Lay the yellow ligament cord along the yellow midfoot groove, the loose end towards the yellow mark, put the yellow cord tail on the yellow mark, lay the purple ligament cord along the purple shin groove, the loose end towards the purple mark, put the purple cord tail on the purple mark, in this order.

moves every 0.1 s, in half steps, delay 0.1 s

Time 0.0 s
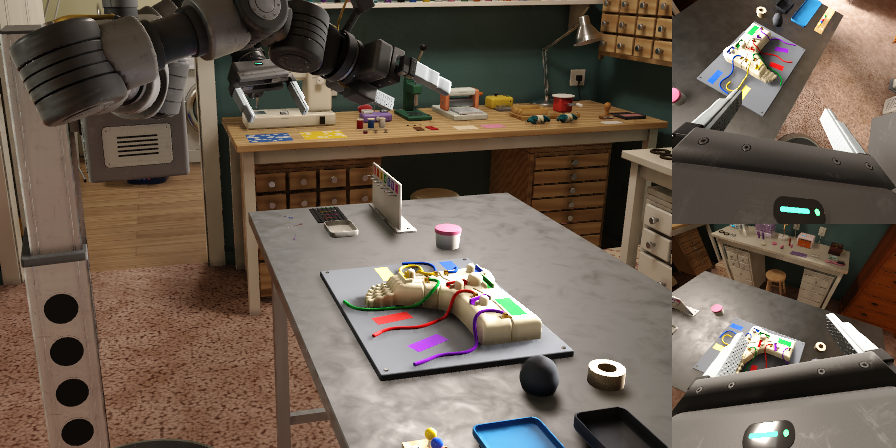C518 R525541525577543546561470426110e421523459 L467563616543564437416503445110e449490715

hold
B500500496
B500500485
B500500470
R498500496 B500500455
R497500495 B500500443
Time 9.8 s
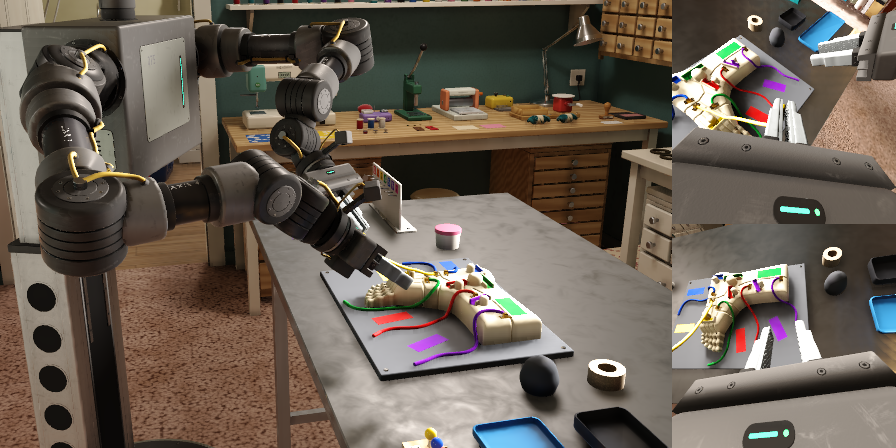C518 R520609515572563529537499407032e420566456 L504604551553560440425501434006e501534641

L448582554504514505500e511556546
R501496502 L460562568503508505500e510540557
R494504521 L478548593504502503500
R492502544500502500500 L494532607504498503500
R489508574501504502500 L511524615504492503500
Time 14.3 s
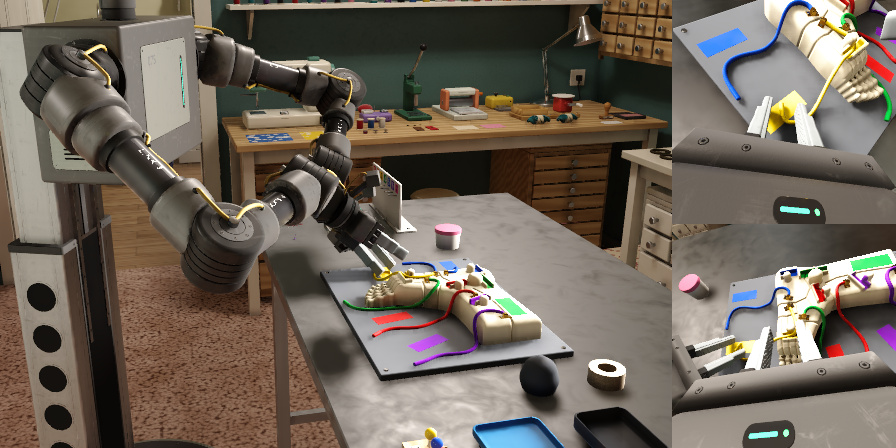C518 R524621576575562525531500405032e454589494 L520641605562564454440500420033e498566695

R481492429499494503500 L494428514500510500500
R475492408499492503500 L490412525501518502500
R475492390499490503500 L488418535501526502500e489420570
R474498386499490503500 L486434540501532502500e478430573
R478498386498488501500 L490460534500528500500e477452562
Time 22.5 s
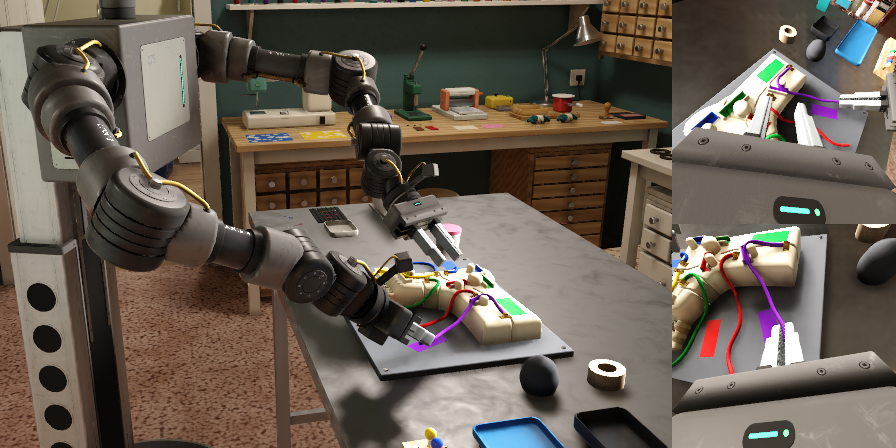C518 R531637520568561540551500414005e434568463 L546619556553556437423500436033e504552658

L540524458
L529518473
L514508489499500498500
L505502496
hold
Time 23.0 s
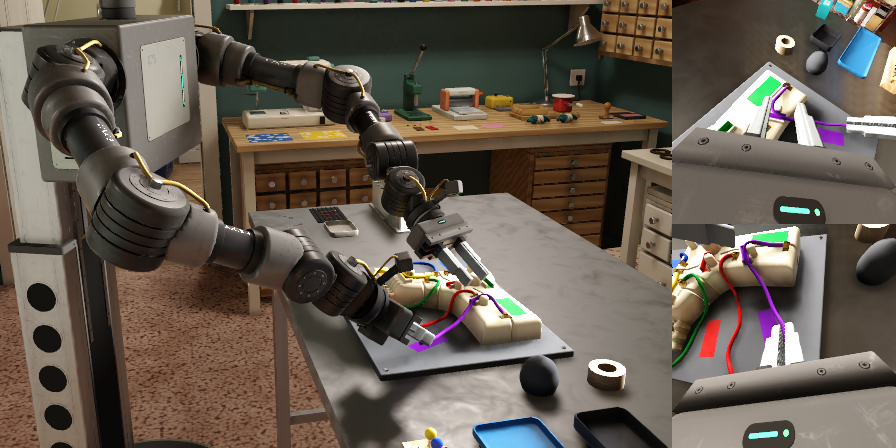C518 R531637520568561540551500414005e434568463 L555623545554554435423500436033e500558645

L501500502
hold
L505504496
L512512488
L515520484499500498500
L510524488
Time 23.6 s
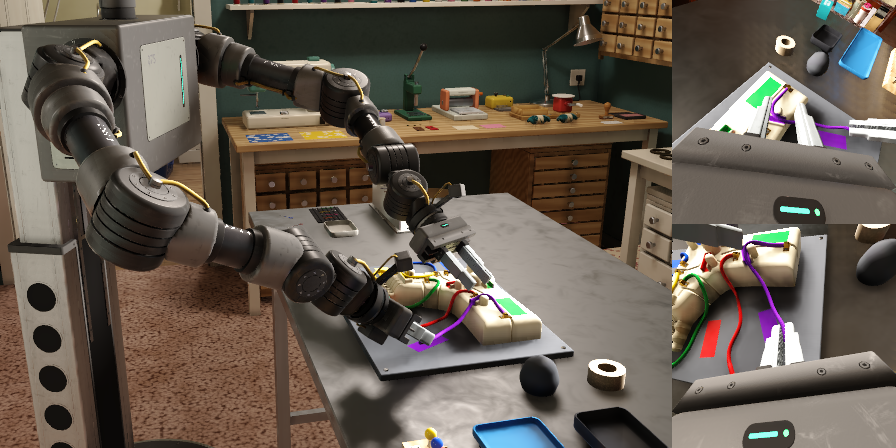C518 R531637520568561540551500414005e434568463 L557624544554553435423500436033e500559644

L505528496
L499526498
R501500506500502500500 L498520501
R500502513500508500500
R501504524500514500500
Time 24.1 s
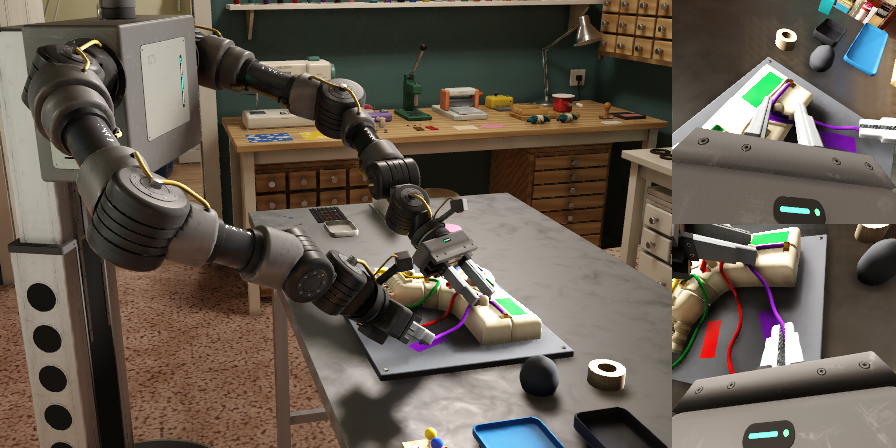C518 R531637521569561539550500413005e435568463 L558630543555553435423501436033e497564640

R502506532500522500500
R508508534500524500500 L501494502
R509514529500524500500 L501480502
R510516520500520500500 L498464505
R508516512500514500500 L488458512
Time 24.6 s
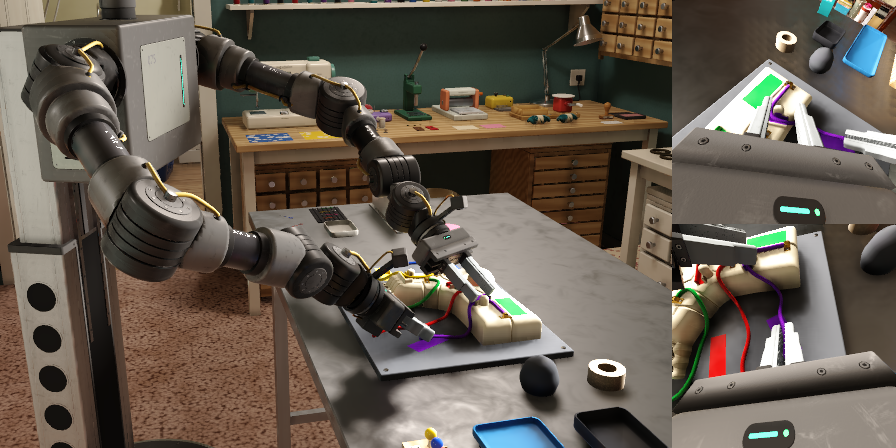C518 R533640528575561527533500406005e437573467 L558628543555553435423501436033e497563640

R505512506500508500527 L481462520501500502500
R504506503499504498500 L478474524
L485484519501500502500
hold
L499500503
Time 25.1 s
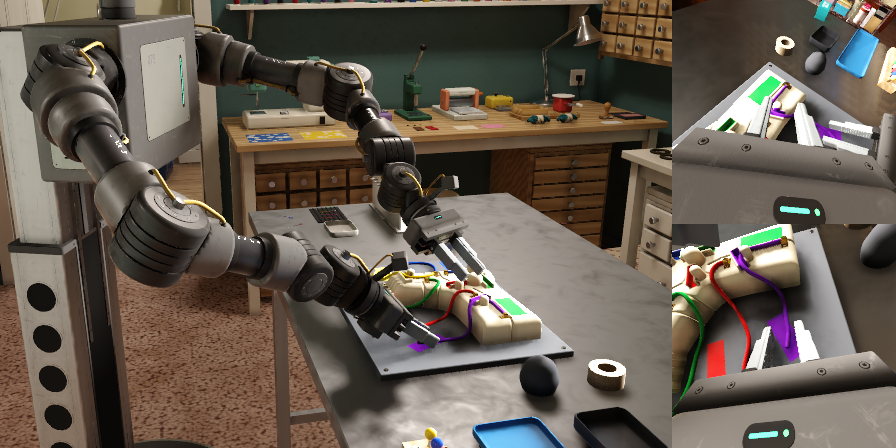C518 R534642529576561522528500404032e439576470 L554621548555554436424500435033e501557648

hold
hold
hold
hold
R499484498 L491490509e505484511
R494464496 L478480519501500502500
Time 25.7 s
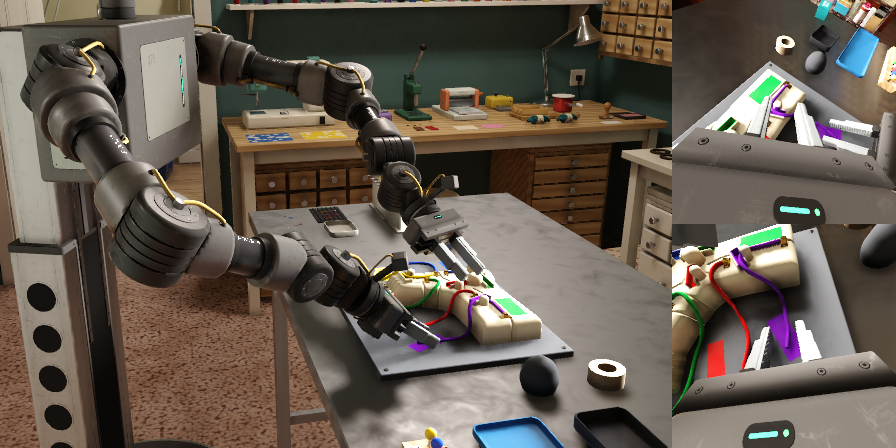C518 R533642529576561522528500404032e439576470 L553621548554554436424500436033e501557649

R482438491 L463466534
R465424488499500503500 L450456544504500503500
R447420481 L443446552504500503500
R432426475500500504500e457438452 L438444555504500505500
R424442472500500504500e448450456 L440450551504500505500
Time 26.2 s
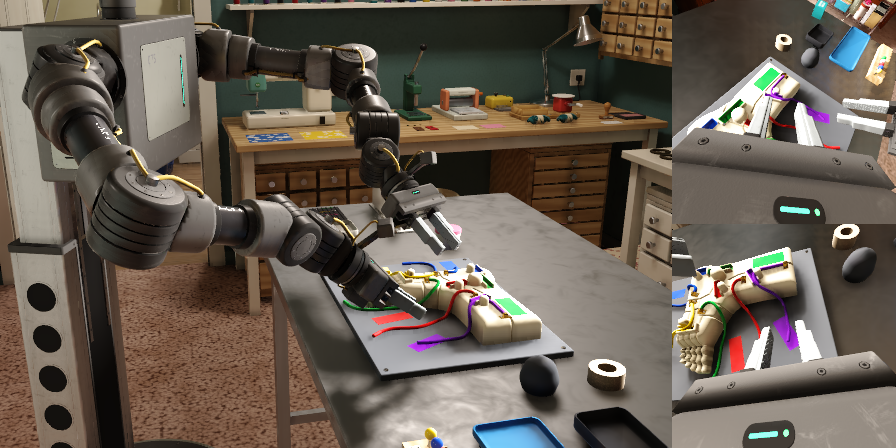C518 R525626525576562522528500404032e434567463 L543611558554556437424500435033e505548660

R427456473500500504500e446458462 L448452545504500503500
R440474478 L461464534
R459484484499500503500 L474476524503500501500
R479494493 L486490513
R493498499
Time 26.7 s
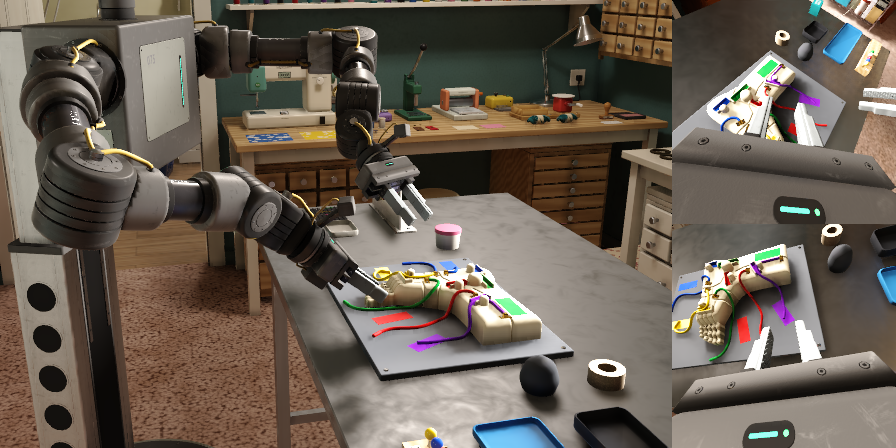C518 R511617520574564521528500404032e422558454 L532602567553558438424501435033e506539670

hold
hold
hold
hold
R500500500
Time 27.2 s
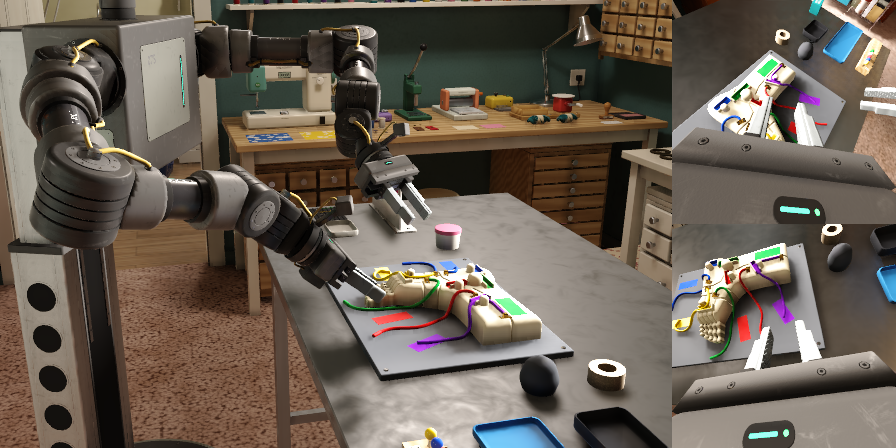C518 R510617520574564521528500404032e422557454 L532602567553559438424501435033e506538670

hold
hold
hold
hold
hold
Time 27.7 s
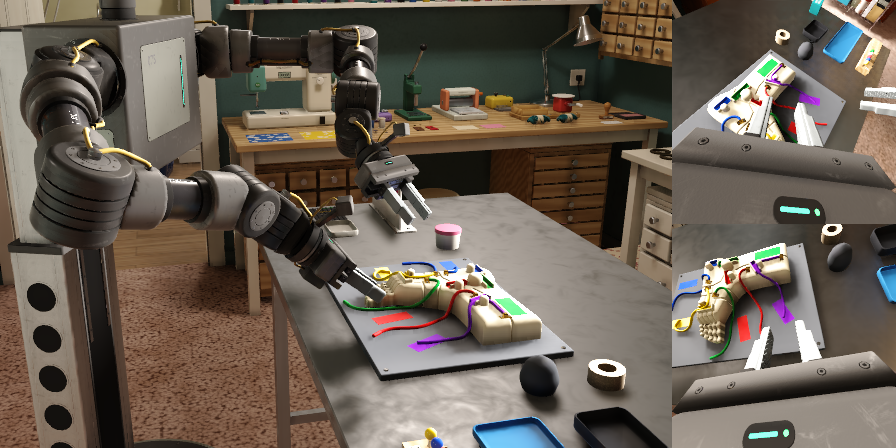C518 R510617520574564521528500404032e422557454 L532602567553559438424501435033e506538670

done
